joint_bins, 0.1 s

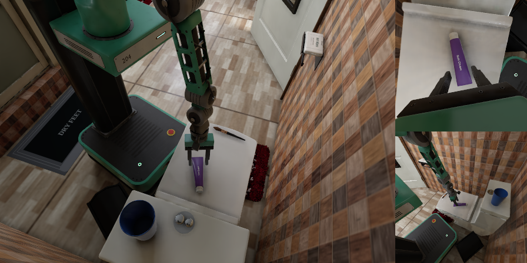R joints -4 63 39 72 11 -1 55, 464 -33 488, 15 -18 -97, -77 -63 0, 59. Torso joints 512. Camera 697 -411 1352, -31 48 -82, 81 58 3

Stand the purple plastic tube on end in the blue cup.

128 134 127 123 128 129 129 136 128
